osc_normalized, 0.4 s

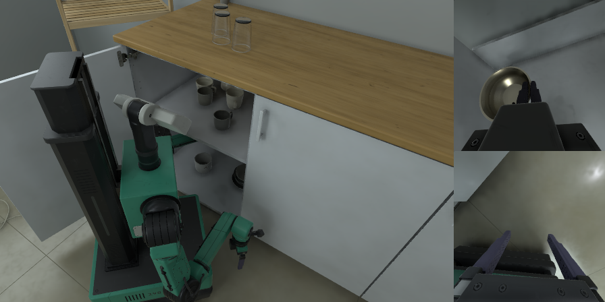R 341 -97 156, -2 3 -100, 0 -100 -3, 80. L 391 641 243, 53 51 -67, 57 -80 -16, 4. Camera 121 -669 1326, 18 71 -68, 98 -21 4

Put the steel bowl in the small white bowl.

[0.000, 0.000, 0.000, 0.000, 0.000, 0.000, -1.00, 0.202, -0.537, 0.093, -0.020, 0.000, -0.277, 1.00]
